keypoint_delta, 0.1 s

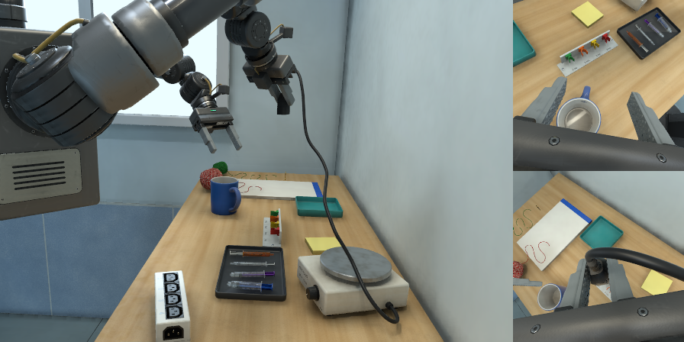R 71 69 1022, 44 71 55, 78 0 -63, 21. L -77 209 1121, 47 70 -53, -75 0 -66, 76. Base. Camera 407, 1 24 97, 100 -4 0

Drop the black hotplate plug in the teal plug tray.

R499499500516500487485500512 L499500499501499501501499501 B541501536
